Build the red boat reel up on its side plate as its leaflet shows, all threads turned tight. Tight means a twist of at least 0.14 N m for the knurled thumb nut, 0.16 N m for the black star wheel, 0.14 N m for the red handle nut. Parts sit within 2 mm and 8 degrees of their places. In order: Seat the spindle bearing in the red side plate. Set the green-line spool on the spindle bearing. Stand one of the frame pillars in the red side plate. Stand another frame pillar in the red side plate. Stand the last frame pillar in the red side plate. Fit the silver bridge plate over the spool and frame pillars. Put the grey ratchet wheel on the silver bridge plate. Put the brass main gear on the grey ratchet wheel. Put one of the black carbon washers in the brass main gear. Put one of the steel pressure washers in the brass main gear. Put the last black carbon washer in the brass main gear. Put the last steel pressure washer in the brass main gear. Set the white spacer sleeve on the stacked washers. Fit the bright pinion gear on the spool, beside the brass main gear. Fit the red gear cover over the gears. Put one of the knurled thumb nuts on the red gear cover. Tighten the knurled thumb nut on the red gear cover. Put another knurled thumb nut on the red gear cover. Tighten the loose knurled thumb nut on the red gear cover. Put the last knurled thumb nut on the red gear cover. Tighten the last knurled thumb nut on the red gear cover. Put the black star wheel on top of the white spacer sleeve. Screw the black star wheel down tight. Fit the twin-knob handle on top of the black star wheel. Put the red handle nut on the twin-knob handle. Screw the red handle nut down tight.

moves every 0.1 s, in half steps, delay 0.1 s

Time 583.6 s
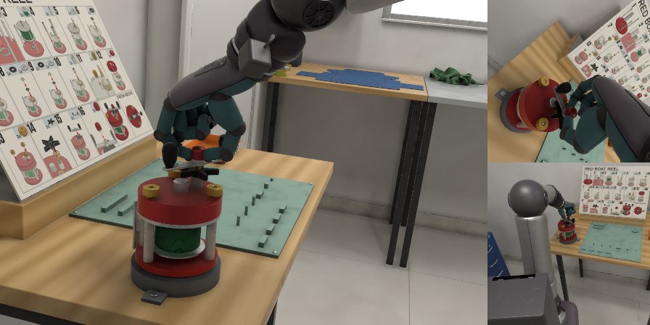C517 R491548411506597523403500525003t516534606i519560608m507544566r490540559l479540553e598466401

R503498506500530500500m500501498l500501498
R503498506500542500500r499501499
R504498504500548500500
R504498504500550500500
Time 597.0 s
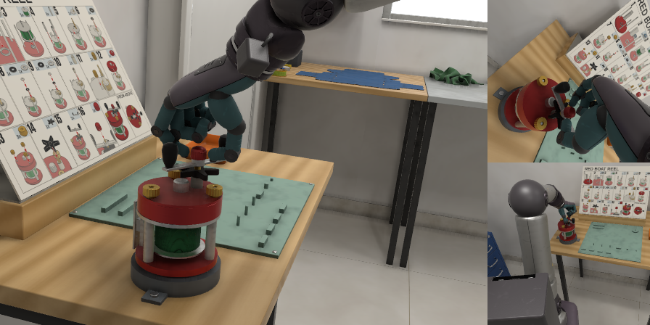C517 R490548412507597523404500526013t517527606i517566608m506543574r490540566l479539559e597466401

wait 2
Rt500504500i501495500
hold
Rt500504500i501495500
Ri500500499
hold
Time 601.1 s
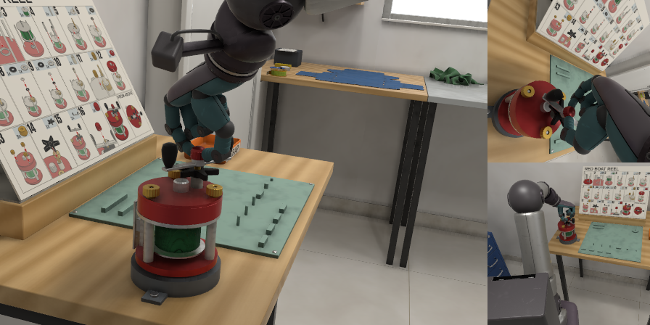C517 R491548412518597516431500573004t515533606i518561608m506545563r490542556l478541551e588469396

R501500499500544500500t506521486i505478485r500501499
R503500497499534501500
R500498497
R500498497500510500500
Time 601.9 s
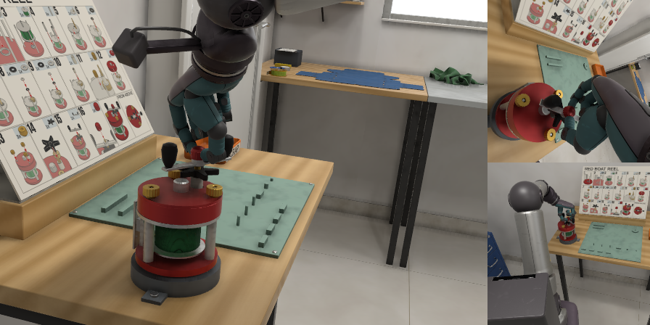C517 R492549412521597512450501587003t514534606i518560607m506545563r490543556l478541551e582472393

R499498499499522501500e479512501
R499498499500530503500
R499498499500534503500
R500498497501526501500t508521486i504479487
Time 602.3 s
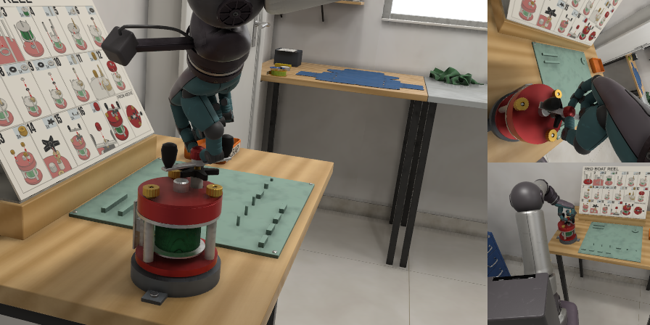C517 R492549412522597509459501591003t514534606i518560607m506545563r490543556l478541551e580473393

hold
R493498496500506500500
R493498496
hold
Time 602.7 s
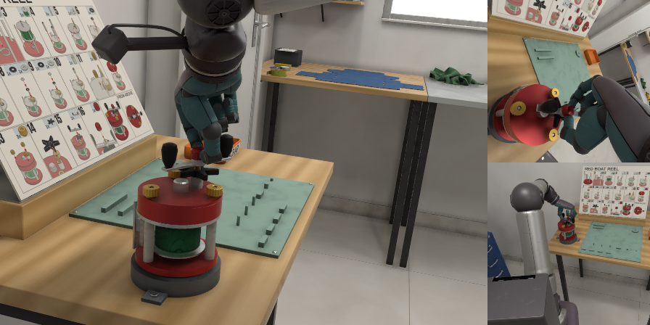C517 R492549412523597508468500595002t516535606i519559607m506545563r490543556l478541551e577475393

hold
R500500500500500500500
hold
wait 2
R501500501
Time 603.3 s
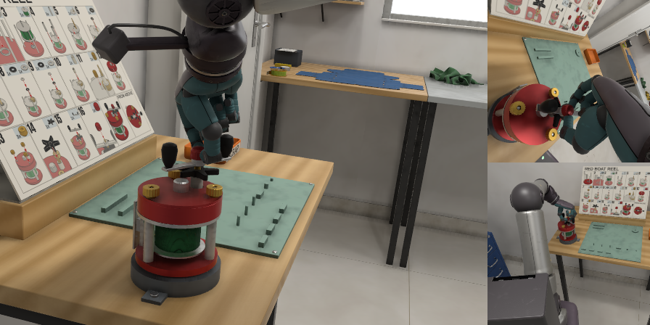C517 R493549412523597507468500595002t517535606i519559607m506545563r490543556l478541551e578474393

hold
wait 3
Rt502511494i502490495
Rt499500500i500499500
Rt500498500i500502500
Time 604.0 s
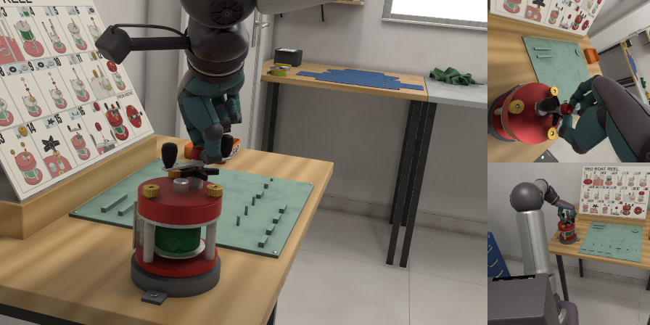C517 R493549412523597507468500595001t519535605i519558607m506545563r490543556l478541551e578474393

Rt500495500i499503499
Rt501493500i499506499m500499503r500499502l500499502
Rt500493501i499507500m500499506r500498506l501497503
Rt499496501r500498506l500498505
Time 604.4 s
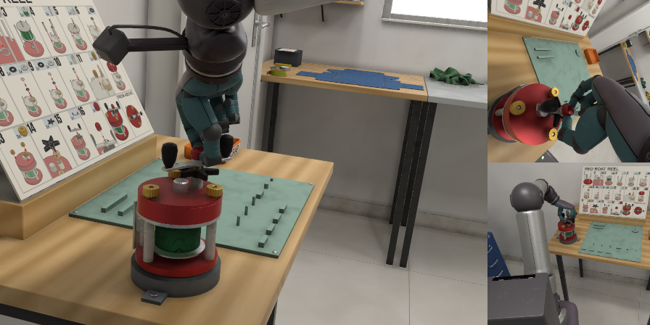C517 R493549412523597507468500595008t518530605i518562607m506544563r490542556l478541551e578474393

Rt499500501i499502501m500500506r500498504l500499503
R500498500500492500500m500500506r500500504l500500502
R494498497500476500500i500499500l501500502
R494498497500462500500m500500503r500501503
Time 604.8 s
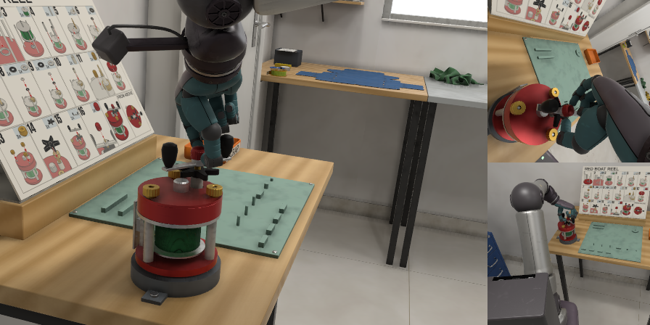C517 R493549412523597508467500595013t518527607i517567608m506543571r490540562l478539556e578474393

R496498499500452500500r500500502
R499498499499450501500l500500502
R500500500499448501500
R501498501499448501500
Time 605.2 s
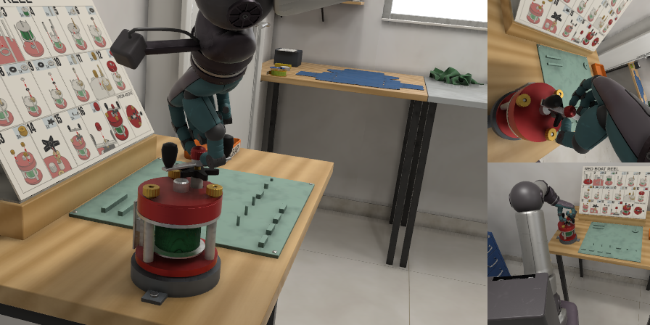C517 R492549412521597512448501585012t518528607i517566608m506543574r490540565l479539558e582472394

R501498501500448500500
R501498501501448501500
R501498501501448501500
R501498501499448501500
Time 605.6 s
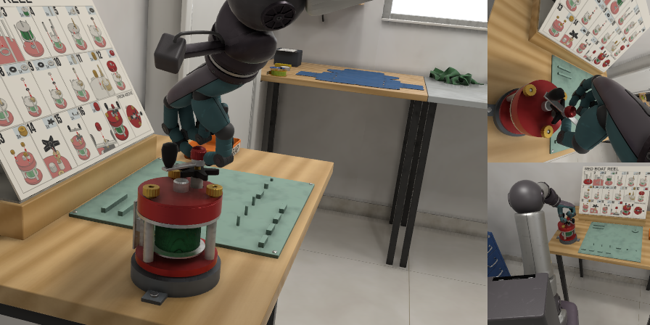C517 R491549412517597517426501568012t517528607i517566608m506543574r490540566l479539559e588469397

R503498500499448501500
R501498501499448501500
R501500501500448500500
R501498501501456501500
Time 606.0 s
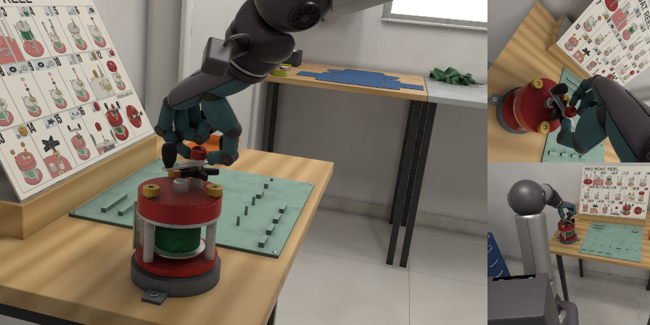C517 R491549412511597521411501545012t517528607i517566608m506543574r490540566l479539559e594467399

hold
hold
R503498500499494501500
R501500501
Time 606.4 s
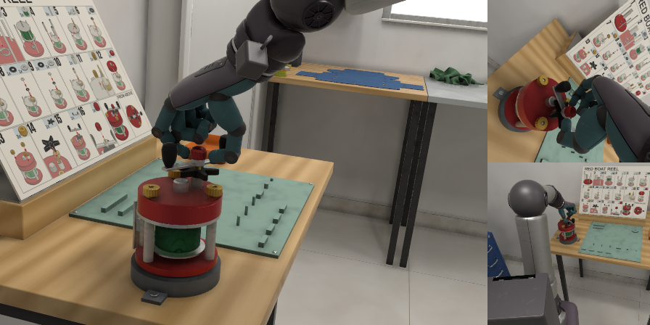C517 R491549412507597523404500527012t517528607i517566608m506543574r490540566l479539559e597466401

hold
hold
hold
hold
Rt500505500i500495500
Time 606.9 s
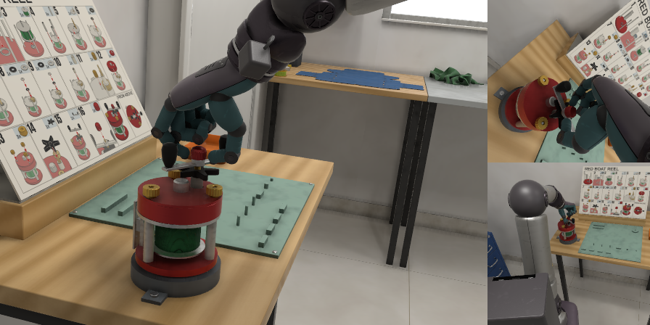C517 R491549412506597523403500526012t517528607i517566608m506543574r490540566l479539559e598466401

hold
Ri501495500
Ri500499500
Rt500501498i501496498
Rt501510494i502487493m500500497r500500498l500501498
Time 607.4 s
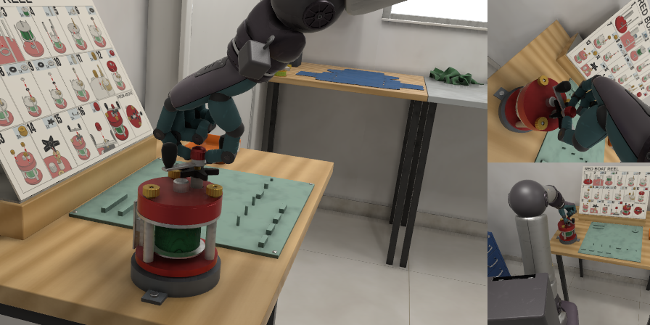C517 R491549412506597523403500526006t517532607i518563608m506543574r490540566l479539559e598466401

Rt502519488i504480487r500500497l501500497
Rt503520488i505479486m500500497l501501497
Rt504521488i505478487m500500497r500500497l501501498
Rm500500497r500500497l500500498
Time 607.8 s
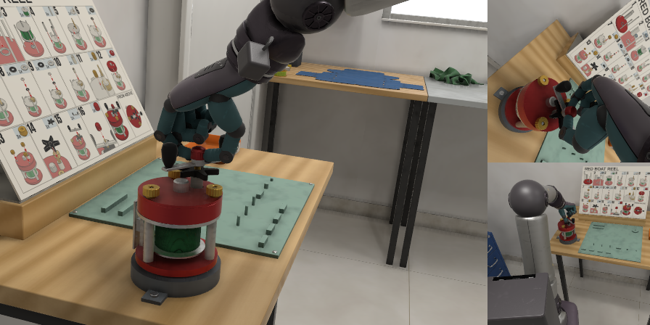C517 R491549412506597523403500526003t517534605i518560607m506543571r490540563l479539556e598466401

Rm500500497l500500498
Ri505479486m500500497r500500497l500500498
hold
Rt503521487m500500497r500501497l500501498
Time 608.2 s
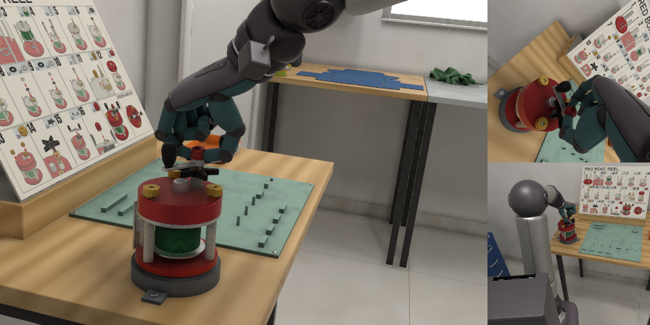C517 R491549412506597523403500526003t517534606i518560607m506543567r490540560l479540554e598466401

hold
R503498500500504500500
R503498500500516500500m500501498r499501499l500501499
R504498501500530500500
R504498501500540500500
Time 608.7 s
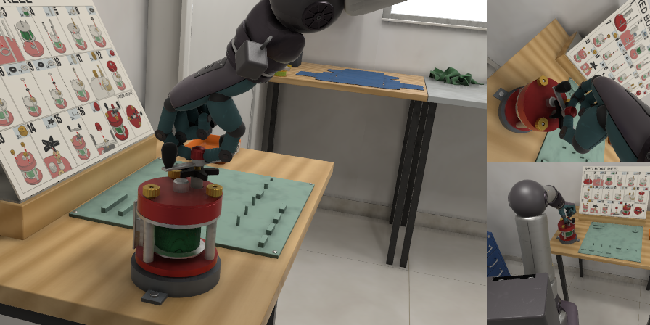C517 R491549412507597522404500530003t516534606i518560607m506544564r490541557l478541552e597466401

R504498501500546500500m500501499r500501499
R504498501500548500500
R504498501500550500500
R506498503501550499500
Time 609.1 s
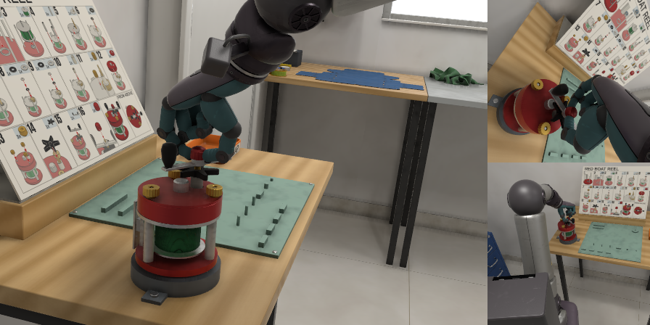C517 R491549412512597520414500550004t515534606i518560608m506545562r490542556l478542551e594467399

R507498504501552499500
R507498504500552500500
R508500506500550500500
R508500506499542499500
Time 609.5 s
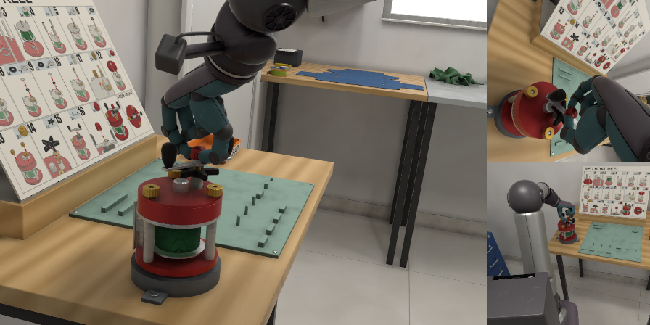C517 R490549411516597517430500571004t516534606i518560608m506545562r490542556l478542551e588469396

R507498504499532499500t506521486r500501499
R506498503500524500500
R506498503500520500500
R504498501500518500500
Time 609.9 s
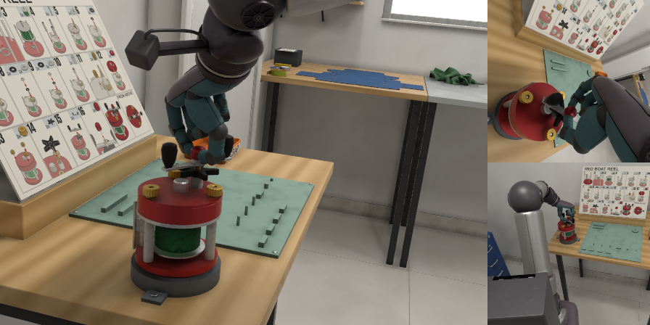C517 R491549412519597513443500582004t517534606i518560607m506545562r490543556l478542551e584471394

R504498501500520500500
R504498501500526500500
R504498501500534500500e469516497
R504498501500530500500
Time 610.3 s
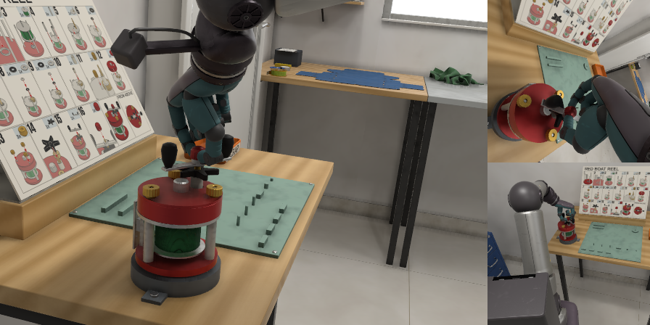C517 R491549412521597511452500588003t516534606i518560607m506545562r490543556l478542551e582472393

hold
hold
hold
R501498501500498500500
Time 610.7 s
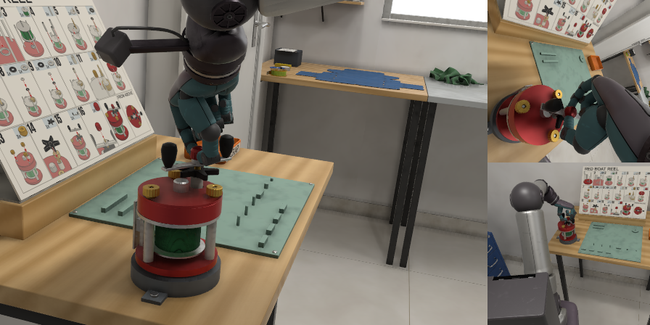C517 R491549411522597509461500592004t515534606i518560607m506545562r490543556l478542551e579474393

hold
hold
hold
hold
Rt504512494i502489494
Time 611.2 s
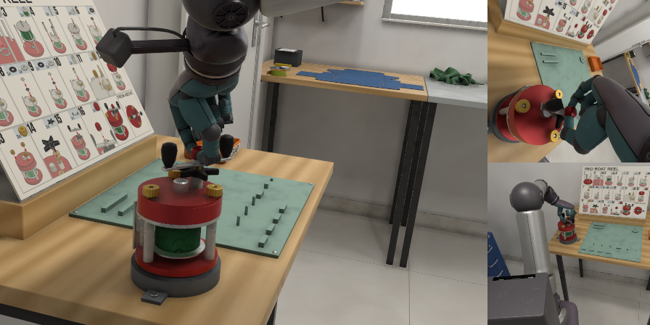C517 R491549412521597510460500591004t515534606i518560607m506545562r490543556l478542551e579474393

Rt500501500i500499500
Rt500498500i500502500
Rt500496501i499504500
Rt501495500
Ri500502500
Rt501498499i500502500m500499502r500499501l500499501
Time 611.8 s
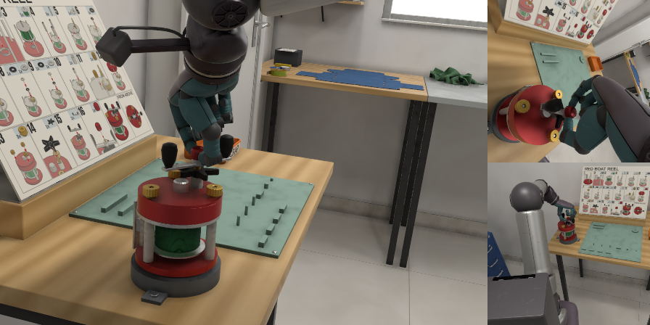C517 R491549411522597510460500592010t515530607i518564607m506545562r490543556l478542551e579474393

Rm500499506r500499502l500500503
R503498500500492500500t502500500r500498506l501498505
R504498501500480500500m500500506r500499504l500499503
R504498501500466500500m500500506r500497504l501498504
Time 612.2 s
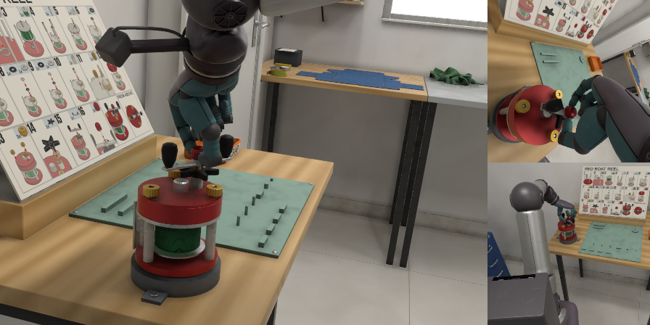C517 R491549411522597510460500591012t516528606i518566607m506544567r490542558l478541554e579474393

R503498503500458500500r500499505
R501498501500454500500m500499504l501499503
R501498501500452500500
R501498501500452500500m500500501l500500502
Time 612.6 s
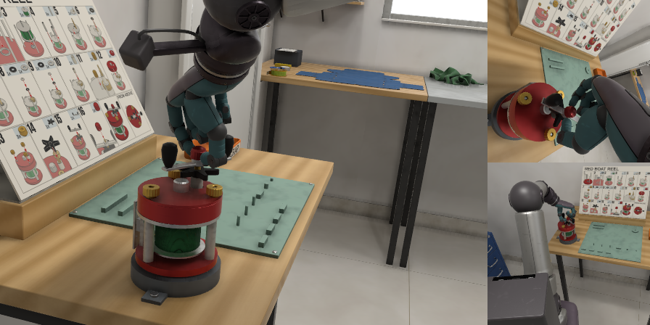C517 R491549412520597514443500582012t517528606i518566607m506544573r490540565l479539558e584471395

R501498501500452500500r500500501
R501498501500452500500
R501498501500452500500
R501498501500452500500
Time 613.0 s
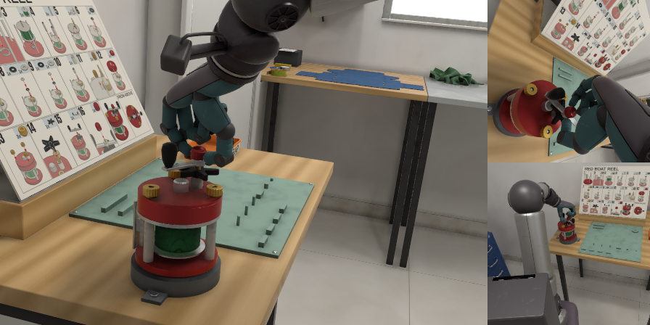C517 R491549412516597518424500565012t517528606i518566607m506544574r490540566l479539560e589469397

R501498501500454500500
R501498501499454501500
R501498501499454501500
R503498500499460501500
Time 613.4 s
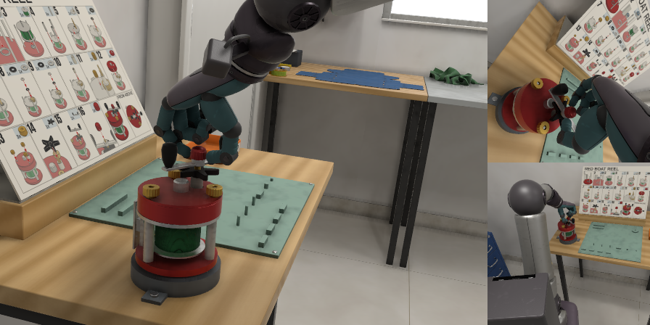C517 R491549412511597522410501544012t517528606i518566607m506544574r490540566l479539560e594467399

hold
hold
hold
R501500501500498500500
